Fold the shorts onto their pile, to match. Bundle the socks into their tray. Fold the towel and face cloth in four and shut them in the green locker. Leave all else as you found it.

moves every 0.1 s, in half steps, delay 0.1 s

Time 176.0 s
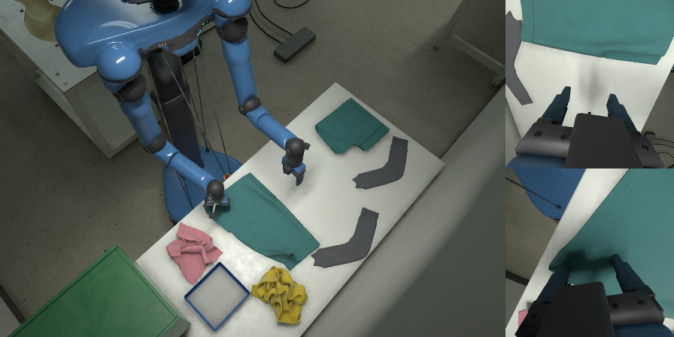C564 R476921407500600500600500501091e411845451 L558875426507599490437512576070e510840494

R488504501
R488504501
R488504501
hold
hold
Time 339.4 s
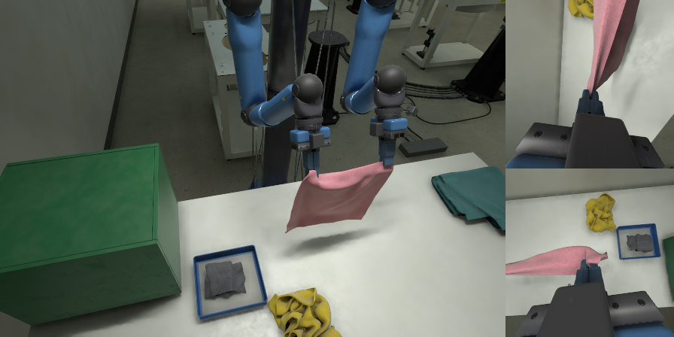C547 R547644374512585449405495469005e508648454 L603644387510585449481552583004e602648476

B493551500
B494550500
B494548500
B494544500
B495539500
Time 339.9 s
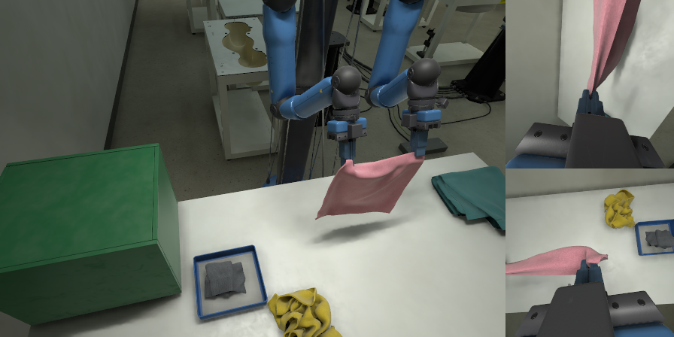C547 R573644384512585449405495469005e533648463 L629644396510585449481552583004e627648485

B496534500
B497526500
B498518500
B499510500
hold
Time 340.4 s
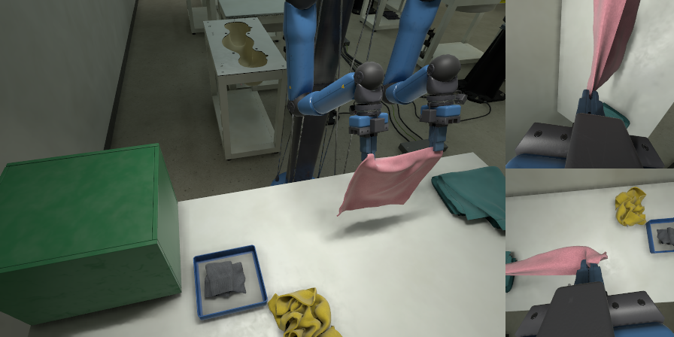C547 R586644388512585449405494469005e546648467 L641644401510585449481552583004e640648489

hold
hold
hold
hold
hold
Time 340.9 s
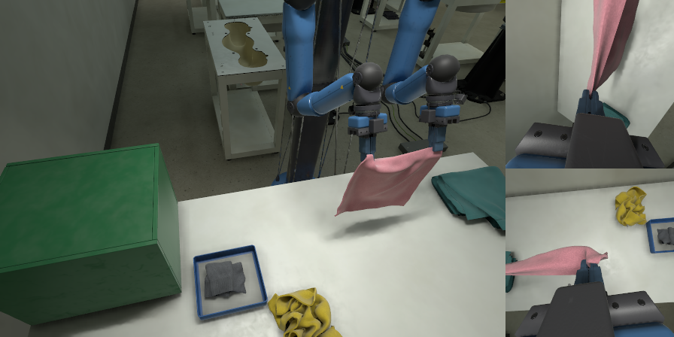C547 R585644388512585449405495469005e546648467 L640644400510585449481552583004e640648489

R503500501500500500500 L503500501500500500500
hold
R496500500
hold
hold
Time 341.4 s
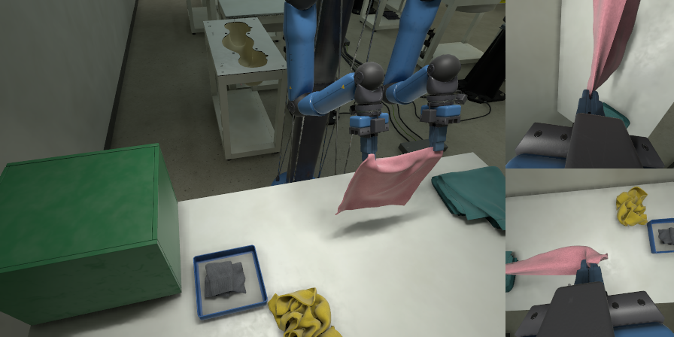C547 R585644388513585449405495469005e546648467 L640644401510585449481552583004e640648489

hold
hold
hold
R502502481501500502500 L504502480502500499500
R505504462503500501500 L507504461504500500500
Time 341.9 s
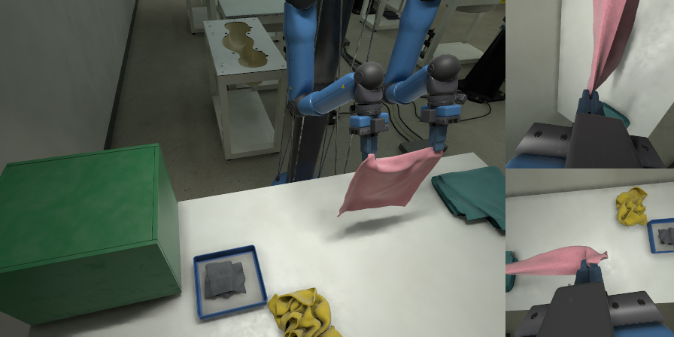C547 R586644387512585449405495469005e546648466 L641644399510586449481552584004e640648488

R510506453505502502500 L510506453
R512510452 L510508453503500501500
R510510453503500501500 L510510453504500500500
R509510455503500501500 L509510455
R509510455505500502500 L509510455503498501500
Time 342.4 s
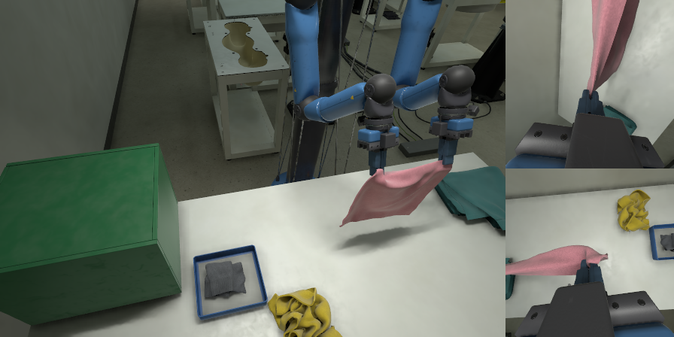C547 R589647372511588453405495469005e551644456 L643647385510588453481548586004e640645477

R511512454 L510512453504498500500
R511516450504500500500 L511514450504500500500
R513520449505500502500 L510516448504500500500
R513520446504502500500 L511518445504500500500
R513520445504504500500 L513520445504500500500
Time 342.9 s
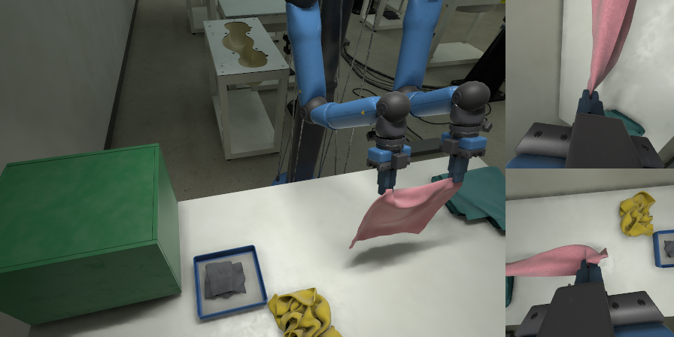C547 R592652358510590458405496470005e555640445 L646652370510590458480544588004e641640465

R514524439504506498500 L514524439503500501500
R515530437503506496500 L514528435503500501500
R511538450503508496500 L513532442503500501500
R505544470503510496500 L509538460501500502500
R498550510502512495500 L502548495501500502500
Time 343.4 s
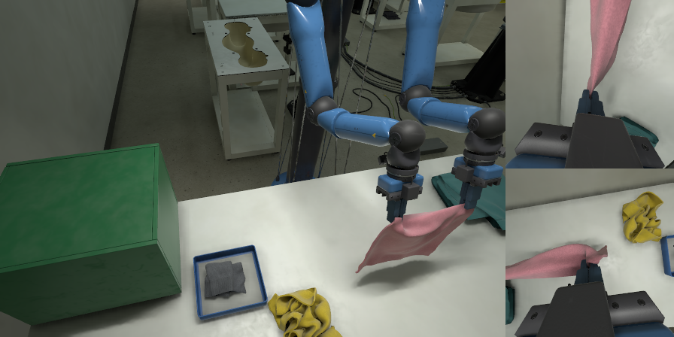C547 R595663345509591460403499477005e558634437 L650662356509591460480541589004e642634455

R490552543501514493500 L494556528
R487554558500512496500 L488556548
R486552561503510496500 L487554555500498500500
R487552560503510496500 L487556555503498501500
R488552557503510496500 L488556553504500500500
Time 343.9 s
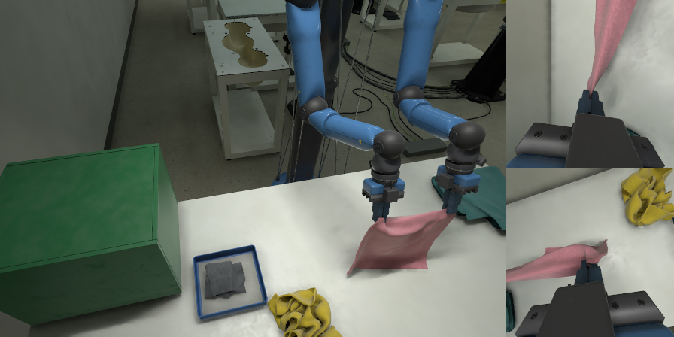C547 R592676359509592461401504487005e552642451 L647676368509591461479540589004e641641468

R487554555505508497500 L488556553505500502500
R486554556506508499500 L487554554505500502500
R487550558506508499500 L487552555505500502500
R487548558505506497500 L487550555505500502500
R487548555505506497500 L487550555507500501500
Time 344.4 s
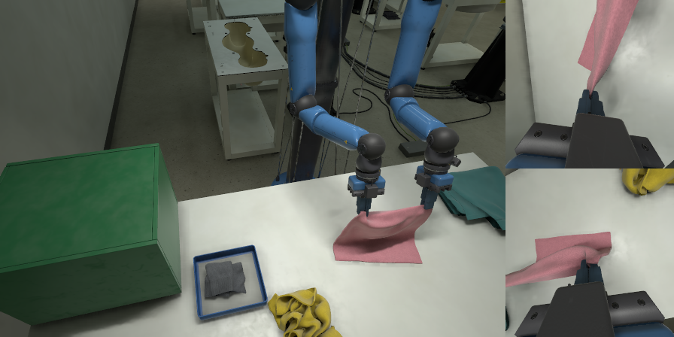C547 R589691375508593465400506494005e546647465 L644691382508593465479536591004e641646482

R487548555506506499500 L488548553507500501500
R487546554509506500500 L489546550507500501500
R487546551509506500500 L489546550508500503500
R488544548509506500500 L489544550508500503500
R488542548509506500500 L490542547510500502500
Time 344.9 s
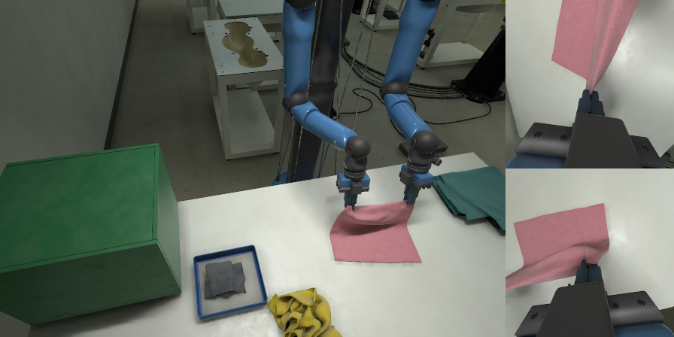C547 R585705391506596472400507501005e540649475 L640705398506596472479529593004e641649494

R490540547509506500500 L490538547510500502500
R489538546509506500500 L489538546508500503500
R490536543509506500500 L490536543508500503500
R490534543508504503500 L491534540510500502500
R491534540510504502500 L491534540510500502500
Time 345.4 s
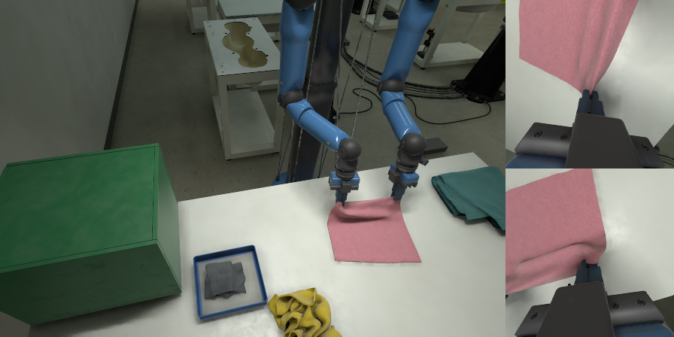C547 R582714402504598479400506506005e537649481 L638714409505598479478521595004e641649500

R490534538513502503500 L491534540513500503500
R490534538513502503500 L493532539515500504500
R492532538515502504500 L492530538515500504500
R492530533517500503500 L493532535517500503500
R494528528517500503500 L494528528517500503500
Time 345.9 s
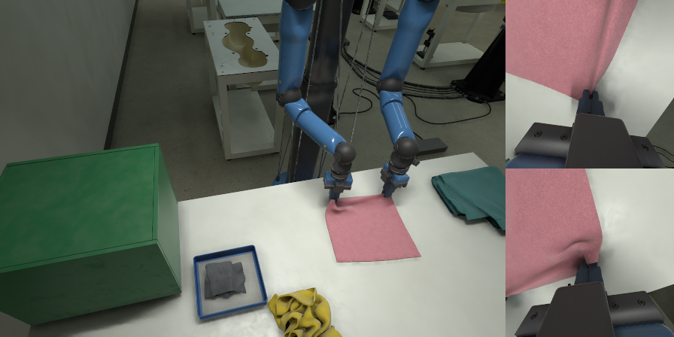C547 R580724412502600492400502507005e536649482 L635724419502600492478508597004e641649502

R496516515511500504500 L496516515511500504500
R498504505
hold
R498500501
hold
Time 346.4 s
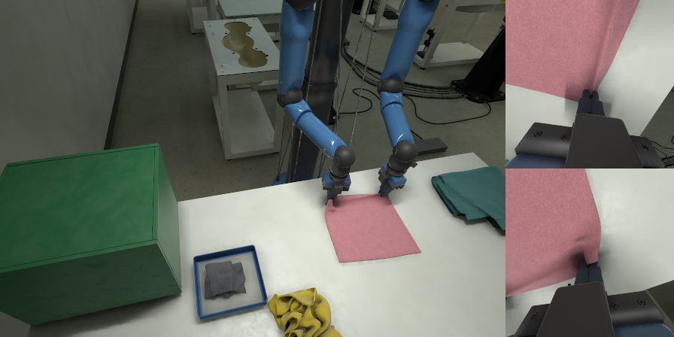C547 R580726414500600497400501507005e537649481 L635726421500600497478503597004e641649501

hold
hold
R497500499
hold
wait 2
R502480499503502501500 L501482497504500500500
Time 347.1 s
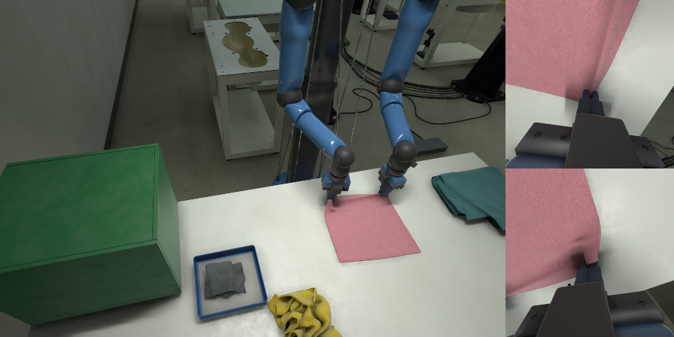C547 R579725414500600498400501507005e537649481 L635725421500600497478503597004e641649501

R504464500505502502500 L502466495507500501500
R504474500 L502474495
R502492499503500501500
hold
hold
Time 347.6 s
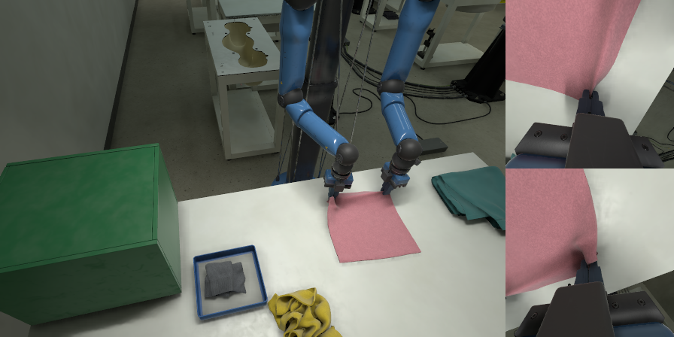C547 R580721414500600500400500508005e537649480 L635721420500600500478500597004e641649499

hold
R500502500500500500515 L500502500500500500516
R500504500499500498535 L501504502502500499536
R496504500 L500504504
R492502502500500500540 L497500508500500500540
R489500501500500500540 L496500511500500500540
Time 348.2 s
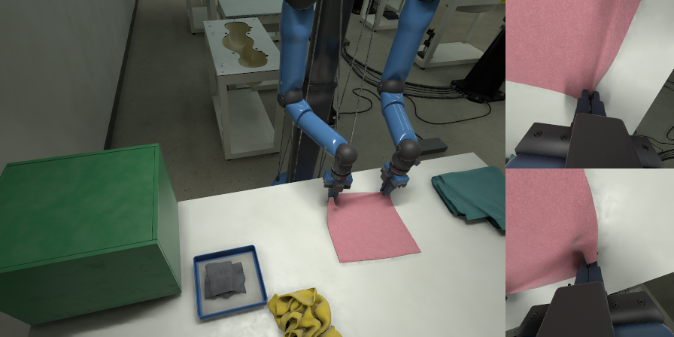C547 R579722414501600500400501508010e537649481 L635722421500600500478500597022e641649500

R487498502498500501540 L497498513500500500531
R487492502498500501529 L497492513
R492482502 L498482510
R496460500 L498460505
R497444499501498502522 L500446500500500500510
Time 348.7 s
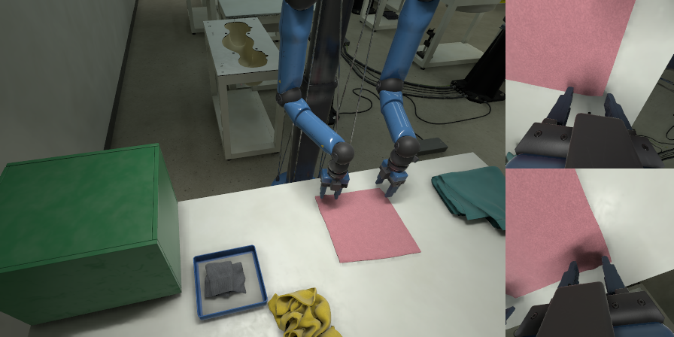C547 R577717414501600499400501508060e535649483 L634717424500600500478500597060e641649503

R498458492501486502500 L502458495
R500480482500472500500 L506480490
R500488478500466500500 L506490486
R500488478500464500500 L506492486500500500500
R498488479501464502500 L507492487
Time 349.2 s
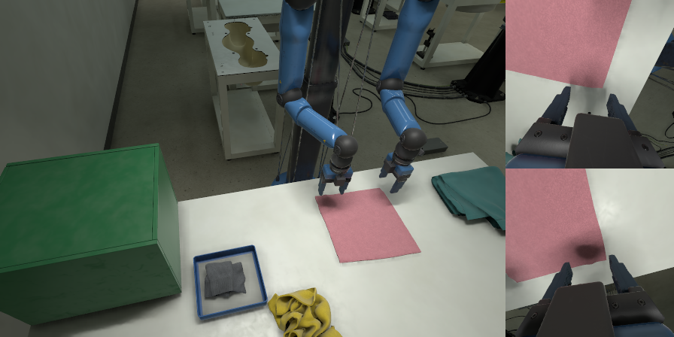C547 R576710411500600499401500486071e537649480 L635710422500600500478500597070e641649501

R497488481499466503500 L509490487
R499488480498466501500 L508488485497500499500
R499488480498466501500 L507488483
R498488479498466501500 L509488482
R498490479500466500500 L510488484
